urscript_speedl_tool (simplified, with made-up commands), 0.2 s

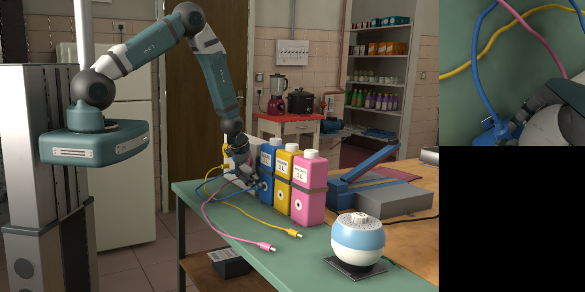R 140 420 1246, 71 66 -25, -36 64 67, 3, tips 17 35 124, 16 62 125, 7 45 63. Base. Camera 488, 0 22 98, 100 -1 0

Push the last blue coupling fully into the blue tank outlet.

speedl(in_tool([-0.016, -0.010, 0.007, 0.04, 0.01, 0.04]), a=5)
rq_move(255)
set_thumb([0.000, 0.000, 0.000])
set_index([0.000, 0.000, 0.000])
set_middle([0.000, 0.000, 0.000])
set_base([0.000, 0.000, 0.00])
